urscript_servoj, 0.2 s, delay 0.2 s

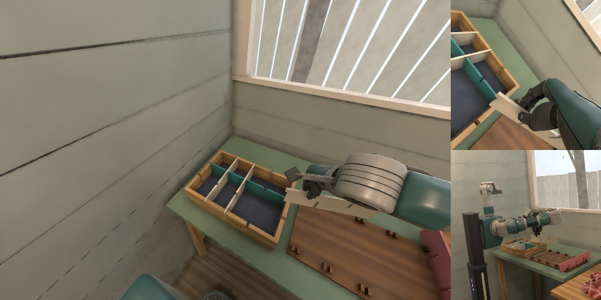R joints 102 44 -95 131 62 -78 71, 459 -44 183, 3 -8 -100, 95 30 0, 1, tips 15 40 125, 24 56 125, 7 56 126, -10 42 56, -22 42 51. Torso joints 662. Base. Camera 125 40 571, 64 39 -67, 52 -86 0
servoj([1.7812, 0.7748, -1.6650, 2.2778, 1.0790, -1.3607, 1.2444])
rq_move(253)
set_thumb([0.015, 0.040, 0.125])
set_index([0.024, 0.056, 0.125])
set_middle([0.007, 0.056, 0.126])
set_ring([-0.010, 0.042, 0.056])
set_little([-0.022, 0.042, 0.051])
set_torso([0.662])
set_base([0.000, 0.000, 0.0000])

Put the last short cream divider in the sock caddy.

servoj([1.7748, 0.5964, -1.6611, 2.1900, 1.0739, -1.5825, 1.5680])
rq_move(255)
set_thumb([0.017, 0.062, 0.116])
set_index([0.022, 0.046, 0.121])
set_middle([0.006, 0.045, 0.120])
set_little([-0.021, 0.041, 0.052])
